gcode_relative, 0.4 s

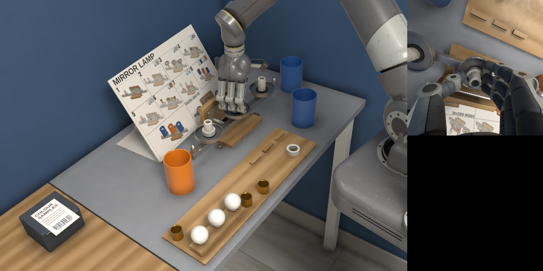R 644 -30 118, -2 3 -100, -45 89 3, 36, tips 0 -31 176, 30 27 178, 0 28 178, -30 27 178. Base. Camera -240 796 948, 62 -48 -62, -66 -74 -9

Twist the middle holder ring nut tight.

G91 G1 X0.7 Y0.1 Z-1.7 A0.0 B0.0 C-30.2 S19.9
M100 (thumb) 0.0 4.2 -3.0
M100 (index) 0.0 -1.9 -1.0
M100 (middle) 0.0 -2.8 -2.0
M100 (ring) 0.0 -2.8 -1.0
